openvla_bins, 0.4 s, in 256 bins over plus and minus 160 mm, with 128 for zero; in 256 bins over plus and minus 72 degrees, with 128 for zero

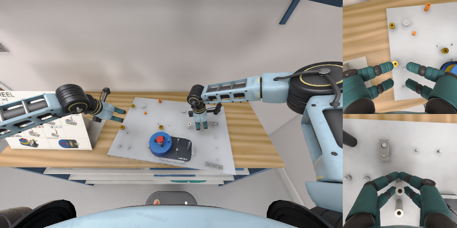R 168 60 625, 29 61 73, -9 78 -61, 0, tips 19 -8 129, 19 5 128, -19 15 130, -19 -15 130. L -264 9 551, 11 24 97, 97 20 -16, 21, tips 19 18 109, 19 -18 109, -19 -19 109, -19 19 109. Base. Head 0 52. Camera 582, 0 -62 -78

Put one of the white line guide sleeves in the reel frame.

128 119 117 128 128 128 6 128 124 130 128 135 130 128 135 131 128 121 131 128 128 128 128 128 128 47 128 128 128 128 128 128 128 128 128 128 128 128 128 128 128 128 128
